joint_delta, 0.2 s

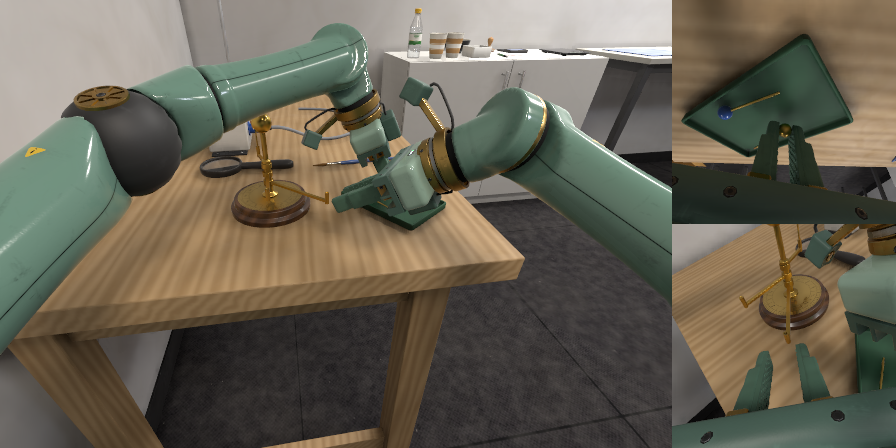R joints 115 -3 -69 57 -90 67 -57, 669 200 63, -1 85 -53, 100 1 -2, 26. L joints 132 22 -99 44 143 -90 160, 807 182 29, 24 -36 -90, 91 41 8, 12. Torso joints 38. Camera 309 40 279, 75 37 -55, 44 -90 0

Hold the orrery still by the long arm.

R500500500499500500499500 L511487507473513471505488
